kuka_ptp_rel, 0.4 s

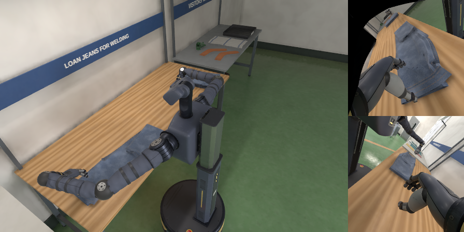R joints 54 89 -53 90 141 -90 -89, 390 -420 163, 0 26 -97, 0 97 26, 46, tips 15 16 124, 21 77 125, 4 77 126, -12 78 122, -27 79 109. L joints 61 70 -51 56 117 -105 -101, 464 521 100, 0 -9 -100, 0 100 -9, 96, tips 15 9 124, 21 -103 125, 4 -104 125, -12 -105 122, -28 -103 103. Torso joints 622. Base. Camera -436 824 1184, 44 -64 -63, -84 -54 -4

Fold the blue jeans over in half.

R: GRIP(45.8)
L: PTP_REL {A1 -1.92, A2 0.20, A3 0.00, A4 -0.12, A5 0.35, A6 1.21, A7 -1.43}
L: GRIP(70.6)
L: SET_thumb({thumb_x 0.1, thumb_y -6.3, thumb_z 0.3})
L: SET_index({index_x 0.9, index_y 5.3, index_z 0.1})
L: SET_middle({middle_x 0.1, middle_y 4.2, middle_z 0.0})
L: SET_ring({ring_x 0.1, ring_y 11.1, ring_z 0.1})
L: SET_little({little_x 0.0, little_y 8.5, little_z 3.3})
